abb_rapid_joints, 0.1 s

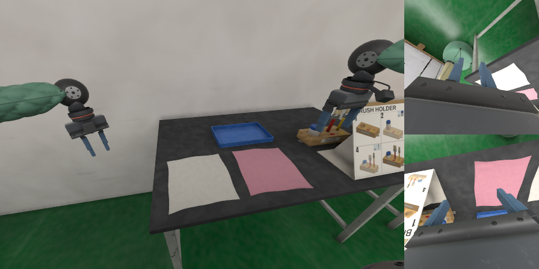R joints 31 119 -25 126 115 -83 20, 457 -583 250, 0 0 -100, 0 100 0, 110. L joints 106 54 -101 113 114 -89 -93, 665 223 155, -21 -12 -97, 48 -88 0, 36. Torso joints 527. Base. Camera 144 -26 506, 81 -22 -55, -27 -96 0
T_ROB_R: MoveAbsJ [30.7,119.2,-24.9,125.7,115.5,-82.5,20.2], vmax, fine, tool0;
T_ROB_R: g_MoveTo 110.0;
T_ROB_L: MoveAbsJ [106.1,53.5,-100.6,112.9,113.6,-88.9,-93.2], vmax, fine, tool0;
T_ROB_L: g_MoveTo 36.4;
Set_torso [526.7];
Set_base [0.0,0.0,0.0];

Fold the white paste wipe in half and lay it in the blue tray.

T_ROB_R: MoveAbsJ [29.6,117.9,-23.3,126.7,114.8,-82.8,19.0], vmax, fine, tool0;
T_ROB_R: g_MoveTo 70.0;
T_ROB_L: MoveAbsJ [106.1,52.9,-100.6,113.9,113.0,-87.8,-89.4], vmax, fine, tool0;
